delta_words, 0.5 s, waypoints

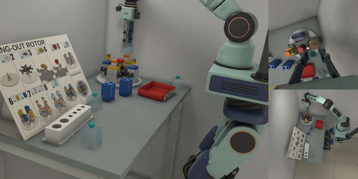R -12 269 1516, 0 100 0, 41 0 91, 43. Base. Camera 468, 3 33 94, 100 -9 0

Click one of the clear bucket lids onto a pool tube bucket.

R right 3 down 40 away 1 close 9
